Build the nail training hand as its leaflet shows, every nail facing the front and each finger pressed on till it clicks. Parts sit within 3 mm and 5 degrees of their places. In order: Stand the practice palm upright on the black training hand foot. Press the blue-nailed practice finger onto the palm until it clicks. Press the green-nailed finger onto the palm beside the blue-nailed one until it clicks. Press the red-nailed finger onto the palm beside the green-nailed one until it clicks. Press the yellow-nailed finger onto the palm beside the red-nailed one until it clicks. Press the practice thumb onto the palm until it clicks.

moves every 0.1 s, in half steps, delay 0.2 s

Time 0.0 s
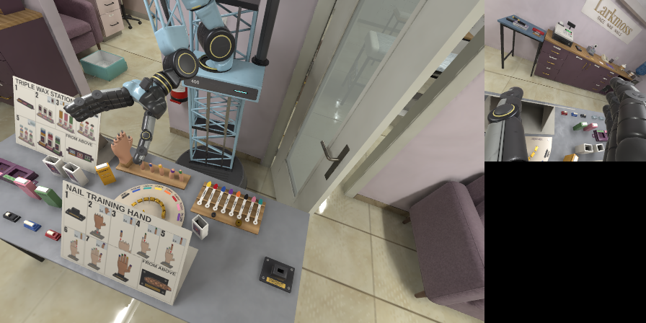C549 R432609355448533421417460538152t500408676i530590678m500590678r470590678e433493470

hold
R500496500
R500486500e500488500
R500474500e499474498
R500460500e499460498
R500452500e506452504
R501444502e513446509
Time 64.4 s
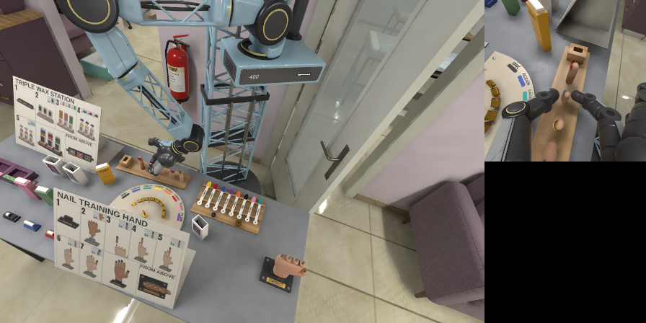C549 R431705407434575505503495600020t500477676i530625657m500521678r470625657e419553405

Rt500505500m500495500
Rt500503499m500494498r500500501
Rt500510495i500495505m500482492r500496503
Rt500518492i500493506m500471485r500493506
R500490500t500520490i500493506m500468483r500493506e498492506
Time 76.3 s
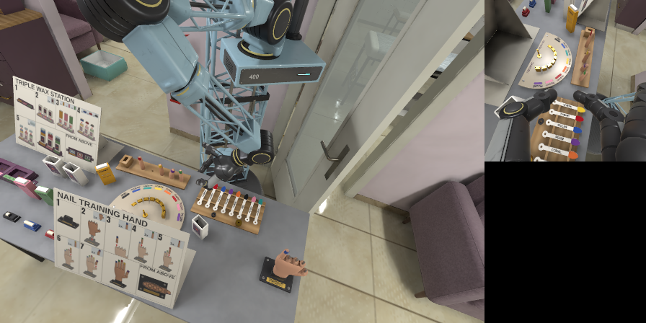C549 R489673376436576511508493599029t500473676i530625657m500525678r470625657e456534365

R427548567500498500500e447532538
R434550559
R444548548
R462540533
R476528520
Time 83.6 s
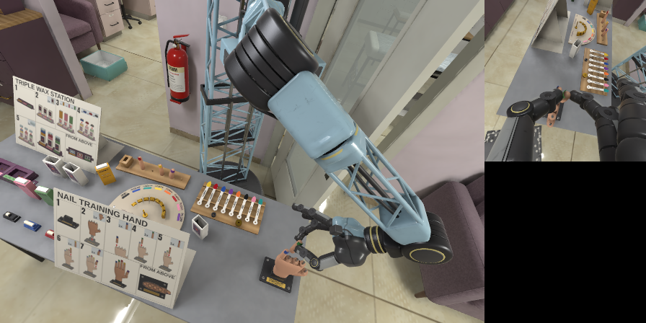C549 R567651307438576519516488598009t500484675i530601674m500516677r470598675e519542339

R498500500
hold
hold
R492500499
R488502497500502500500
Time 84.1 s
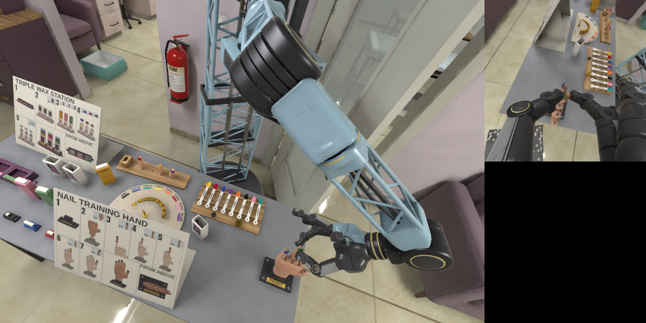C549 R567653305438576518515489598009t500484675i530601674m500516677r470598675e521543339

R488504497
R496506498
R500508500
R502508502
R500510502
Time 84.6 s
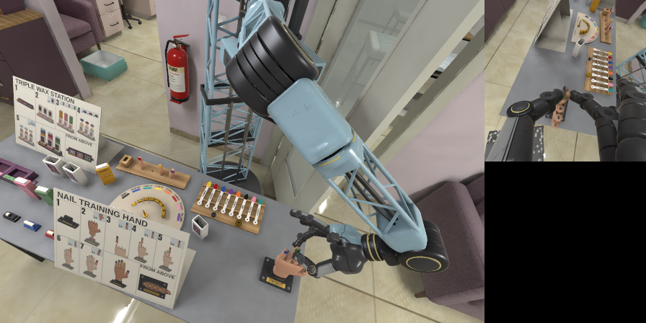C549 R566654304438577519516489598009t500484675i530601674m500516677r470598675e520543339

R500510500
R500508500
hold
hold
hold
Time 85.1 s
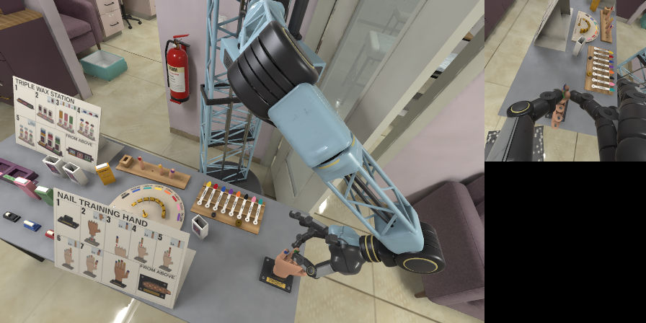C549 R566656304438576519516489598009t500484675i530601674m500516677r470598675e520545338

R500506500
R500514500
R498520500
R496518500
R496518502
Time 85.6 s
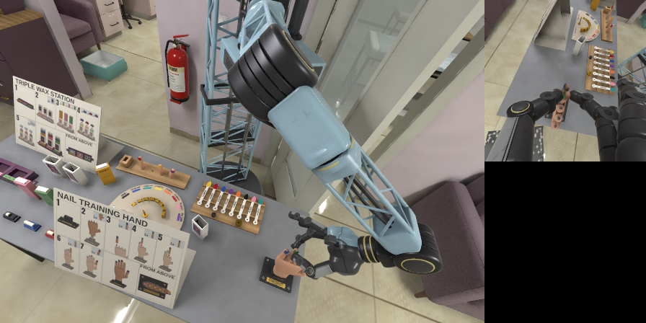C549 R566658304438576519516489598009t500484675i530601674m500516677r470598675e520546338

R496520502
R496518500
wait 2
R498508500
R500498500
R500494500
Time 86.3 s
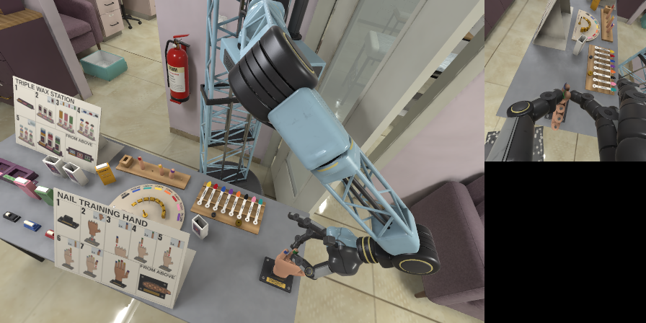C549 R566658304438576519516489598009t500485675i530601674m500517677r470598675e521547338

R500490500e490500501
R500490500e496500500
hold
hold
hold
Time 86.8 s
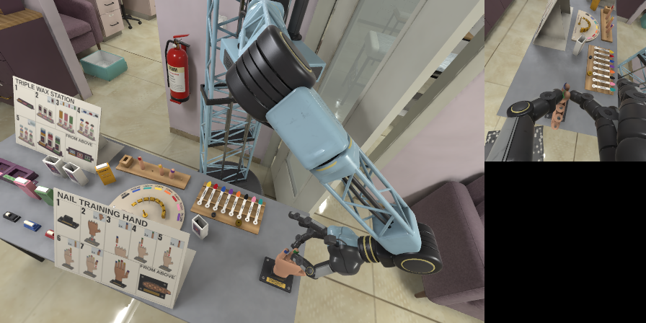C549 R566657304438577519516489598009t500484675i530601674m500516677r470598675e520546338

hold
R498504500
R500508500t500516493m500476489r500499500
Rt500505498m500491497
R500502500t500499500m500500501r500501500
Rm500501500r500501500
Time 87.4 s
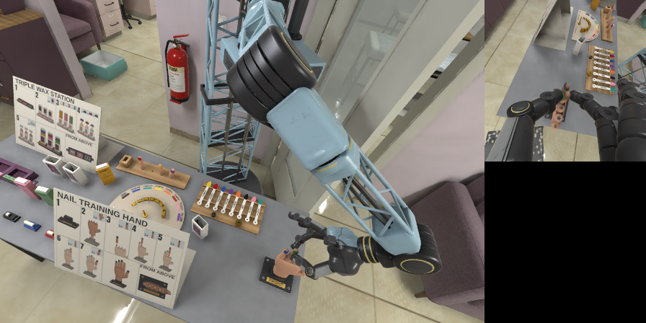C549 R566658304438577519516489598009t500484675i530601674m500516677r470598675e520547338

Rt500499500
Rm500500499
Rt500497500m500502499
Rt500493500i500508495m500505500r500509495
Rt500492500i500514491m500506500r500515491
Rt500495500i500514491m500503500r500519487
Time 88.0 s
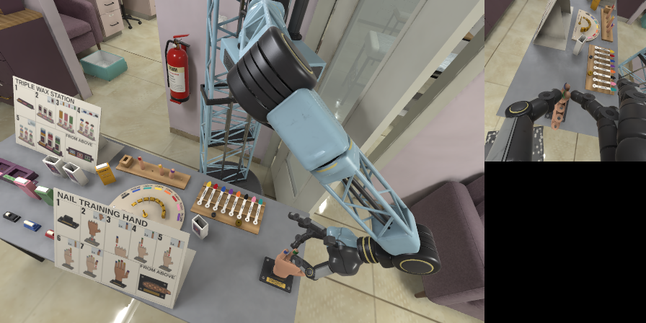C549 R566658304438577519516489598016t500481675i530601674m500520677r470598675e520547338

R500496500i500513490r500516488
R500482500i500510491m500499500r500512491
R498464502t500498500i500508493m500501500r500507494
R489448507i500506495r500504497
R473442516r500502498
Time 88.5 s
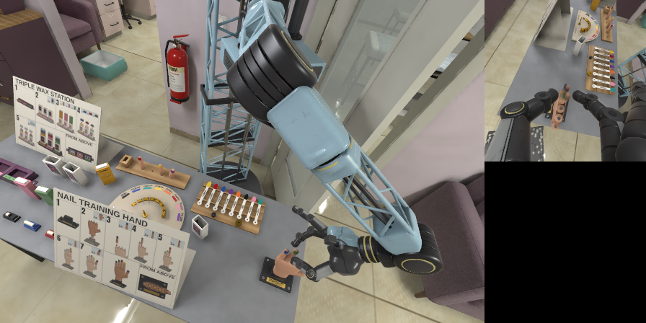C549 R566656304438577518516489598026t500475675i530620661m500524678r470622659e520546338

R445452536e437454516
R418472554
R403494565
R401504567502500502500
R403514571e414480528
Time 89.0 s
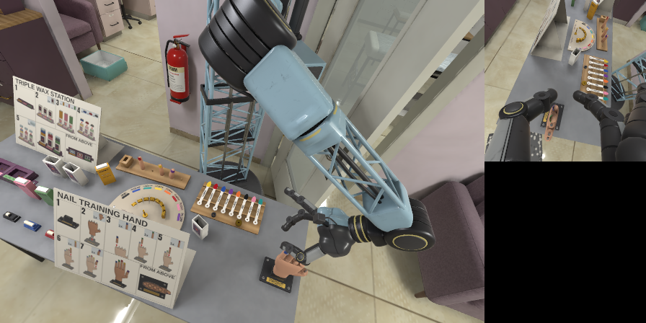C549 R553646313438577518516490598028t500473676i530625657m500525678r470624657e508535342

R403518569502500502500e416482530
R401522569e420488530
R403524567e425486533
R407524570500500502500e429490533
R405526569500498502500e429492535
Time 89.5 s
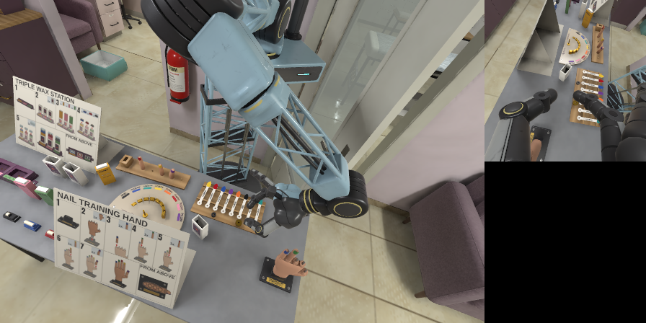C549 R528650330437576517515490598028t500473676i530625657m500525678r470624657e487528349

R407526570e429492537
R405528567e433494539
R407526568e431494543
R407526570e433496545
R405526569500500502500e435496545
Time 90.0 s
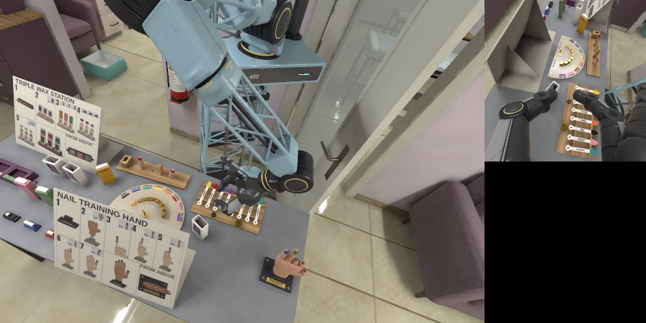C549 R504657348436575516514490599029t500473676i530625657m500525678r470624657e469526359

R405528567500498502500e439496546
R407526568e438498550
R407526570e438498554
R407528570e440500554
R407528570e444500556
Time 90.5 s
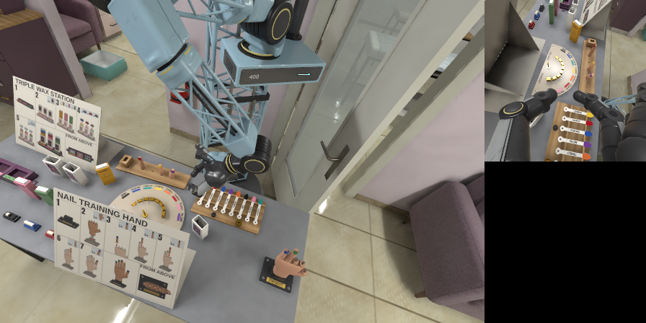C549 R481664365436575516513491599029t500473676i530625657m500525678r470624657e453525371

R409528568e446502558
R409528570500498500500e445502562
R407528568e445502564
R407528570500498502500e447504564
R407530568e451506565
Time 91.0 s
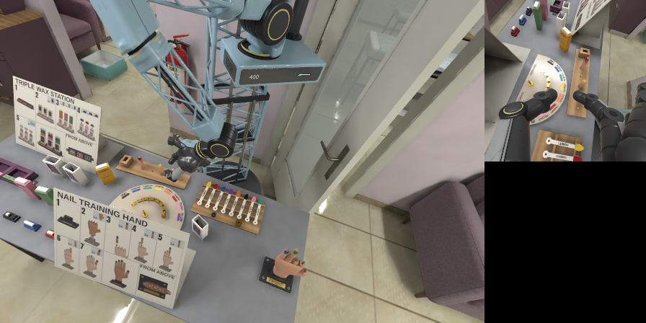C549 R457671383435575515512491599029t500473676i530625657m500525678r470624657e438525386

R411534568e453508565
R411536568e455512567
R411538566e457514565
R420542560e462520559
R432542551498498500500
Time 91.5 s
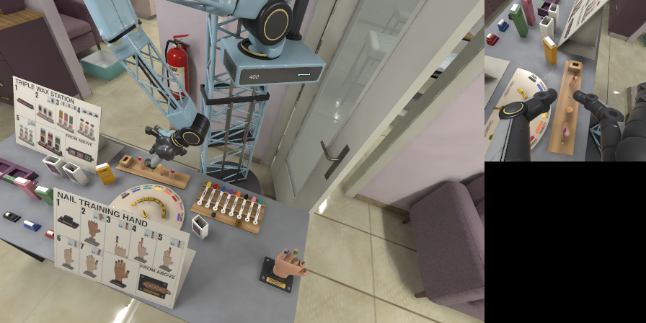C549 R433680400435574515512491599029t500473676i530625657m500525678r470624657e425527402

R451536537
R468526524
R485514511
hold
hold
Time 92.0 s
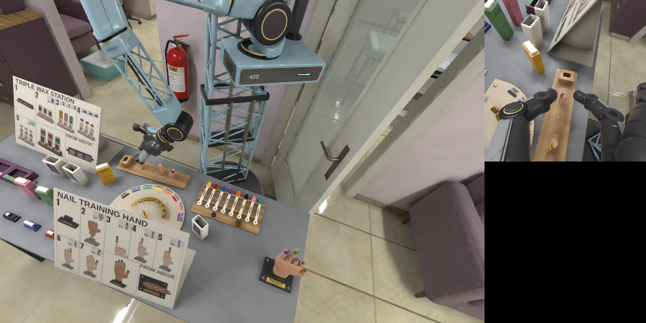C549 R420689410434574514511491599029t500473676i530625657m500525678r470624657e418532414

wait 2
R500512498
R500526498
R500538498
R500540500
R500534500500502502500
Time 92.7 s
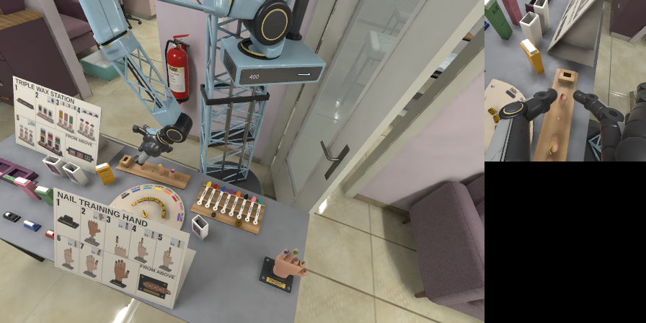C549 R419691410434574514511492599029t500473676i530625657m500525678r470624657e418535413

R502528500
R500516500500500500500
hold
hold
Rt500501500m500499500
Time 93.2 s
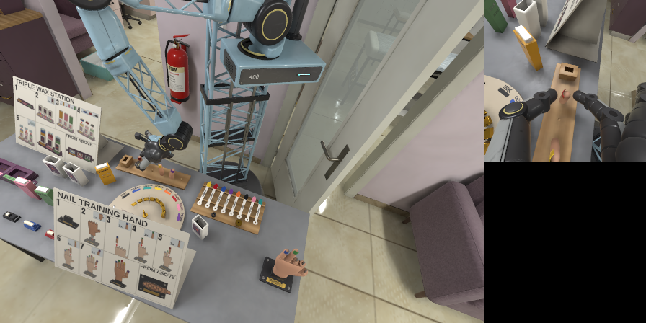C549 R419699410434574514512491599029t500473676i530625657m500525678r470624657e417543411

Rt500504500m500496500
hold
Rt500504500m500496500
Rt500504500m500496500
Rt500504500m500496500
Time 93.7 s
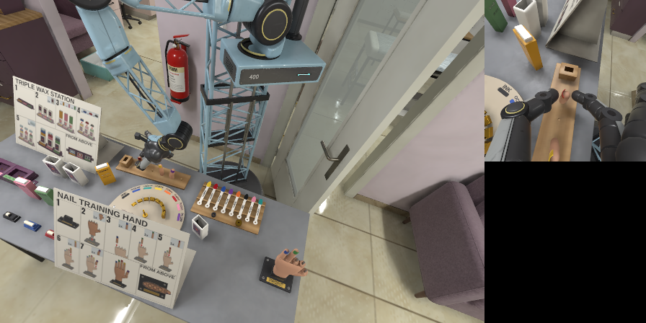C549 R419699410434574514512491599022t500476675i530625657m500522678r470624657e417543411

Rt500504500m500496500
Rt500504500m500496500
Rt500501500m500499500
Rt500506498i500497502m500489496r500497502
Rt500514494i500493506m500477489r500493506
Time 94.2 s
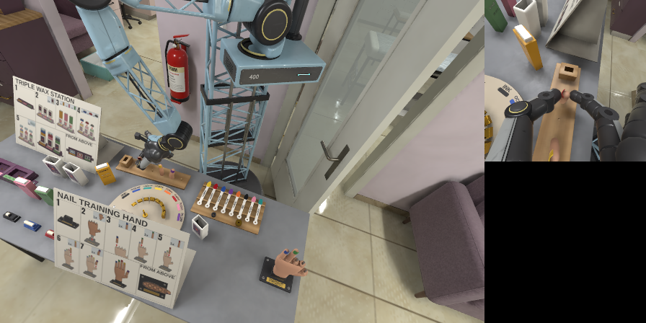C549 R419699410434574514512491599014t500481676i530625657m500518678r470624657e417543411

Rt500520491i500492506m500469484r500492506
R500498500t500520491i500492506r500492506
R500484500t500520491i500492506m500470485r500492506e499490508
R500470500i500492505r500492505
R500462500i500492505r500492505
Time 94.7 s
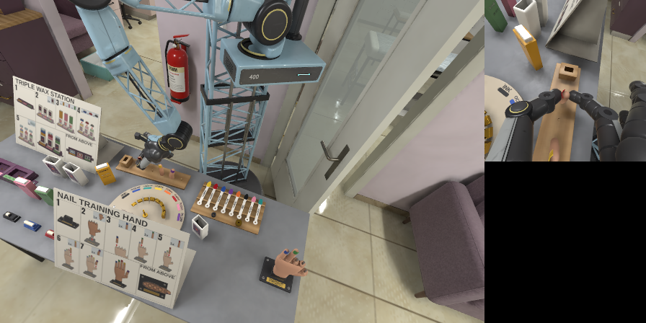C549 R419699410434574514512491599010t500482675i530615664m500515677r470615664e417543411

R500466500i500492505r500492505
R500478500i500492505r500492504
Ri500492504r500493504
Ri500492504r500493504
Ri500493504
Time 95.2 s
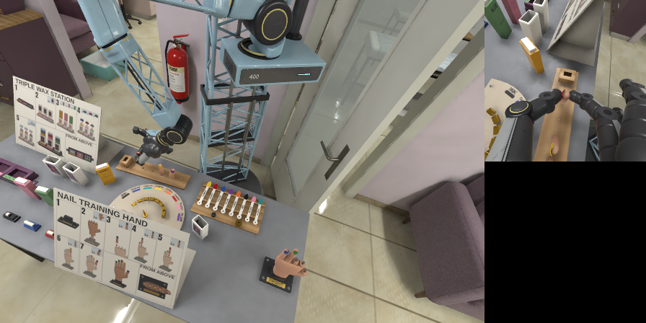C549 R419692410434574514512491599010t500483675i530603672m500515677r470603672e418536413

Rr500494503
R502492498
R506478494
R517456487
R532438478
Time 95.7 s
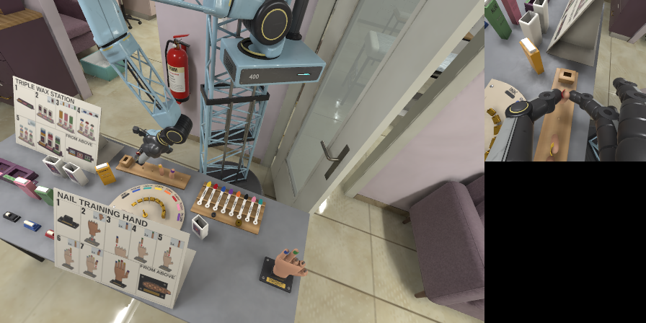C549 R419691410434574514512491599010t500483675i530595676m500515677r470595676e418535413

R549430465e530442476
R565430455e537448465
R578438449502502500500e539462455
R586446446
R592458444
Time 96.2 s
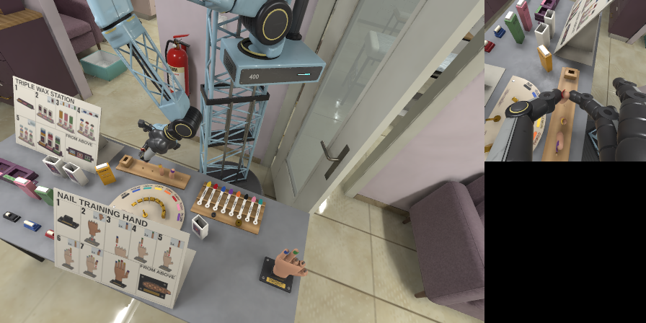C549 R430675402434574514512492599010t500483675i530595677m500515677r470594676e424522409

R594466441
R596472441e547502431
R596476441
R596482443500502500500
R598484441e553514432
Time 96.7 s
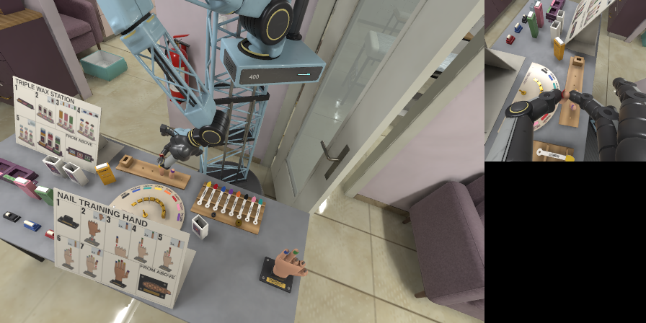C549 R454665387434574515512491599010t500483675i530595677m500515677r470594676e435518393

R598484441
R596484443
R596484443e563512438
R598484441e558514444
R598482441502502498500e562512448
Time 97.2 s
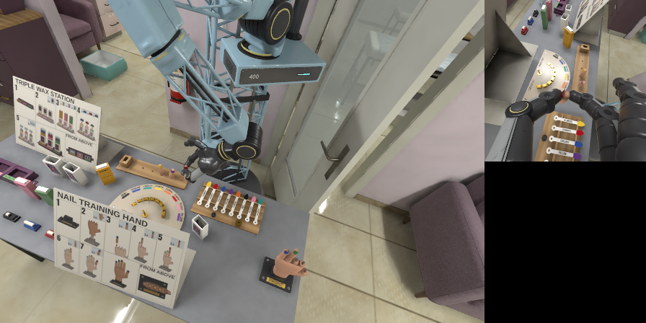C549 R479661373434574515513491599010t500483675i530595677m500515677r470594676e449520375

R596482441e568510449
R596480441e570512451
R596480441e567510455
R596482441e567512457
R596482441e569514459
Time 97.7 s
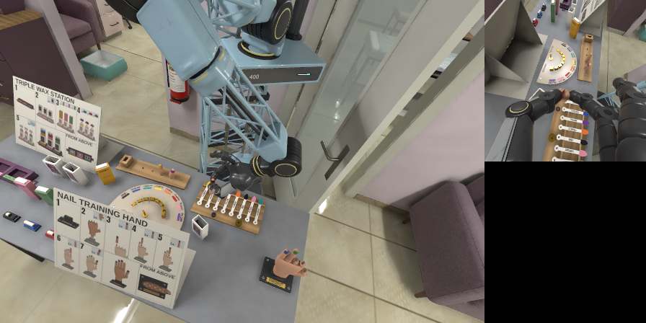C549 R504656357435574517514490599010t500483675i530595677m500515677r470594676e466523362

R596480441e573514461
R596478441498502500500e573512465
R596478441e575512467
R596478441e574512469
R597478439e576514471
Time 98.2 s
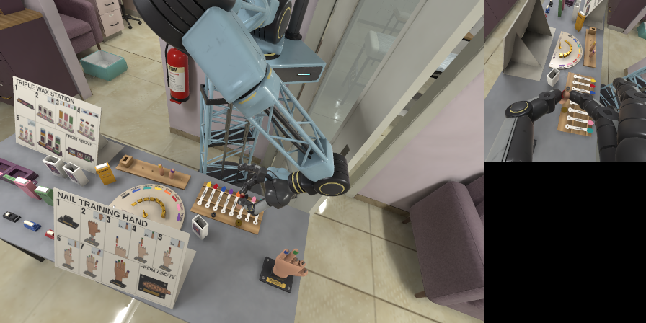C549 R528651342435574517515490598010t500483675i530595677m500515677r470594676e483526351

R595480439500500500500e578516473
R593482436e580518476
R593486434e582520478
R591490432e582524480
R589498428e597516483
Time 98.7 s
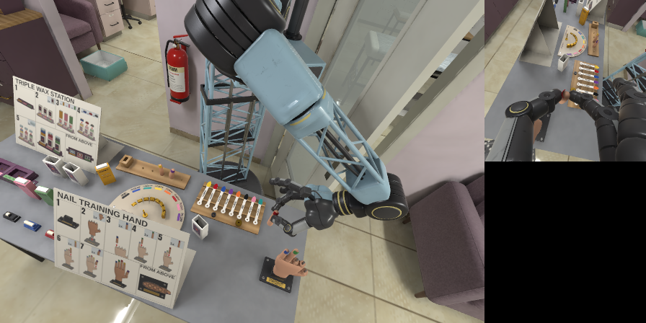C549 R552645326436574518516490598010t500483675i530595677m500515677r470594676e503530344

R577506425498500500500e599506489
R563520428e587520490
R540526441
R517528455
R502520472
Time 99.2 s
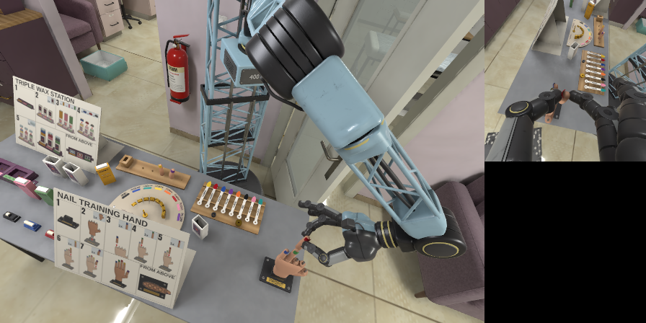C549 R572647308436574519516489598010t500483675i530595677m500515677r470594676e526535340

hold
hold
hold
R492502499
R488504497
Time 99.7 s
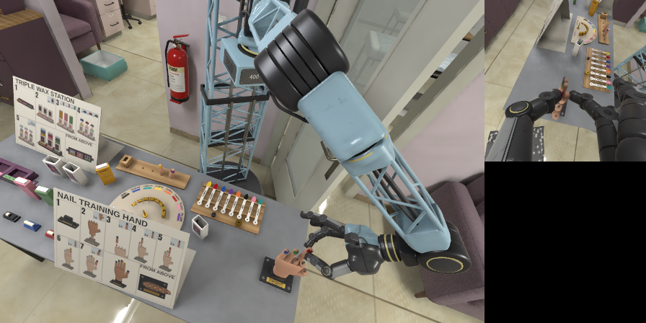C549 R573650303436574518516490598010t500483675i530595677m500515677r470594676e530540339

R490506497
R496506498
R500506500
R500508500
R500510500
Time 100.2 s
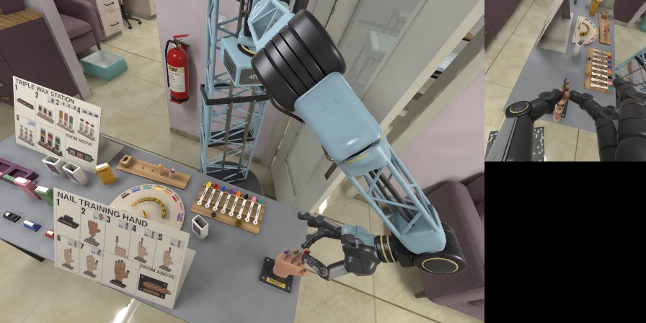C549 R571652303436575518516490598010t500483675i530595677m500515677r470594676e529540339

R500510500
R500506500
hold
hold
R500508500
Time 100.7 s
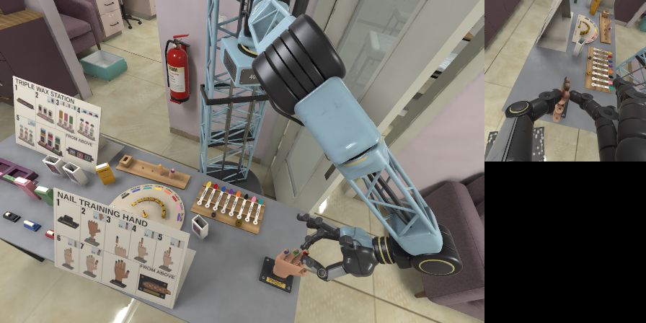C549 R571653303436574518516490598010t500483675i530595677m500515677r470594676e530541339

R500516500
R498520502
R498518502
R496518502
R496520500
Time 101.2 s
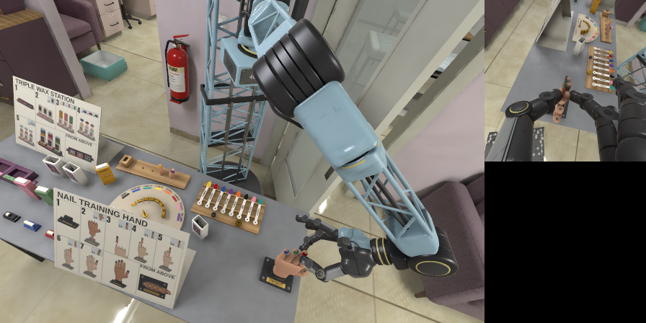C549 R571656303436574518516490598009t500483675i530595677m500515677r470594676e530543338

hold
R496518502
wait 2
R498508500
R500500500
R500496500
R500492500
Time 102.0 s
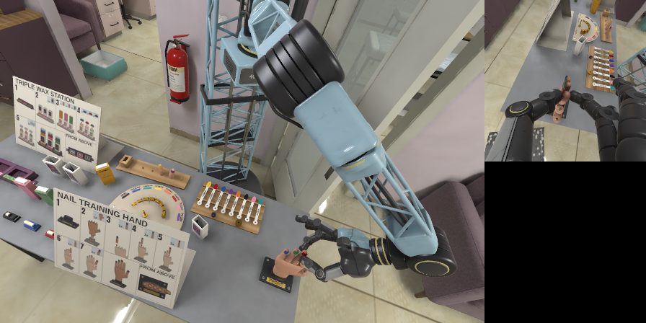C549 R571656303436574518516490598009t500483674i530595677m500516677r470594676e531543338

R500492500
hold
hold
hold
R500504500
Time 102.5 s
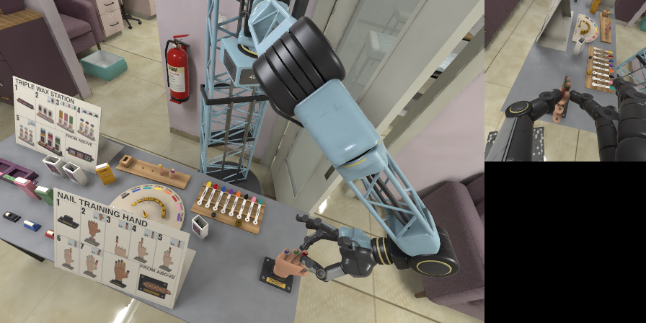C549 R571655303436575518516490598009t500483675i530595677m500515677r470594676e530542339

R500508500t500515494m500477490
Rt500505498m500492497
R500502500t500499500m500500501
Rm500501500
Rt500499500
Rt500499500m500500499
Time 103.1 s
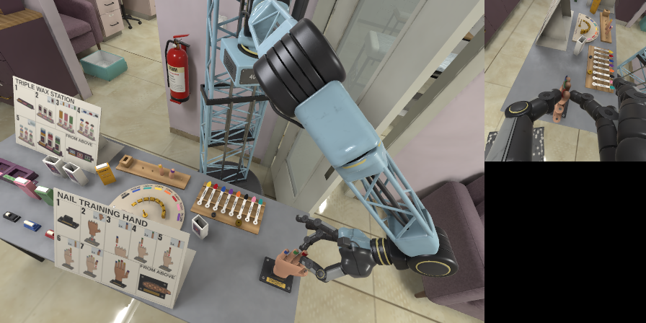C549 R571656303436574518516490598013t500481675i530595677m500517678r470594676e531542338

Rt500497500m500502499
Rt500495500m500504500
Rm500504500
Ri500510495r500510495
R500498500i500517491r500517491
R500484500t500498501i500521487m500501501r500517491
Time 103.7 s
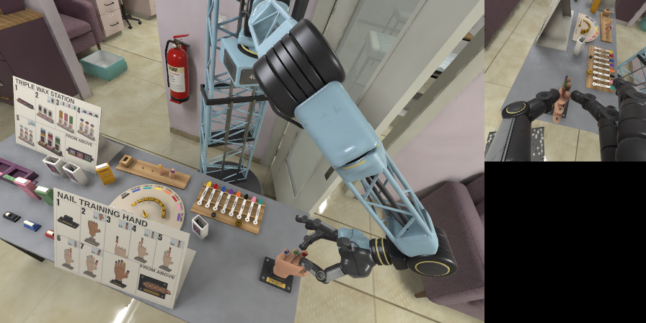C549 R571656303436575518516490598021t500477675i530595677m500521677r470594676e530543338

R498466502t500497501i500518487m500503501r500516489
R489448507r500514490
R475442518i500508493r500511491e461456509
R447454538i500505496
R422476559
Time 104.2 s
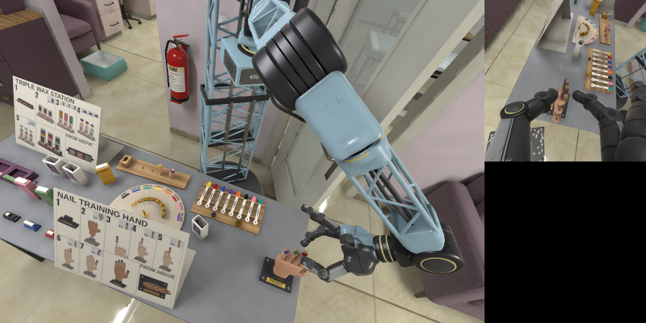C549 R571650303436575517515490598027t500474676i530619661m500524678r470618662e529538339

R407496570r500505496
R407508574r500505496e412468520
R407516574e416478520
R407520574e422484521
R407524574e426484523
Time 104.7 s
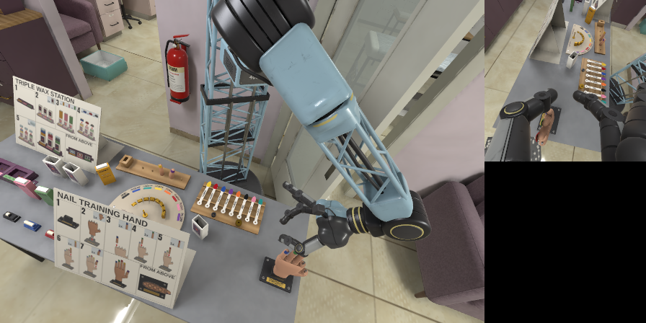C549 R555644315436575517515491598028t500473676i530625657m500525678r470621660e510526344

R409526574e430486523
R411528572e428490525
R411528572e432492525
R411528572e432494527
R411528572500500500500e434494529
